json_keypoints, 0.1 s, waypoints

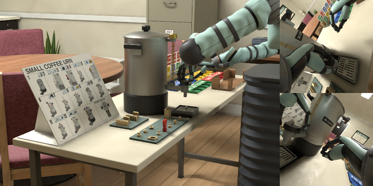R 451 -94 132, 39 38 -84, 86 18 48, 0, tips 12 40 103, 21 40 101, 2 41 102. L 428 42 145, 0 2 -100, -86 52 1, 40, tips 13 -13 105, 20 -66 105, 5 -66 105. Base. Camera -286 1744 548, 47 -85 -24, -88 -48 0
{"right": {"points": [404.9, -139.0, 233.0, 442.5, -95.7, 127.1, 459.7, -92.0, 136.6], "thumb": [11.5, 40.1, 102.9], "index": [21.3, 39.7, 101.4], "middle": [1.9, 40.9, 102.3]}, "left": {"points": [428.8, 39.9, 265.1, 402.7, 57.8, 145.5, 454.3, 26.8, 144.8], "thumb": [13.4, -13.1, 104.5], "index": [20.1, -65.8, 105.3], "middle": [5.3, -65.9, 105.4]}, "base": [0.0, 0.0, 0.000]}

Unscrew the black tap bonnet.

{"right": {"points": [405.6, -139.2, 232.9, 442.9, -95.9, 126.9, 460.1, -92.2, 136.4], "thumb": [10.7, 35.6, 104.3], "index": [21.0, 39.4, 101.1], "middle": [0.5, 42.0, 103.1]}, "left": {"points": [430.3, 40.8, 266.5, 419.8, 70.3, 146.9, 439.8, 14.2, 146.1], "thumb": [12.6, -14.3, 104.5], "index": [20.9, -65.2, 105.3], "middle": [5.3, -64.5, 105.5]}, "base": [0.2, 0.2, 0.001]}
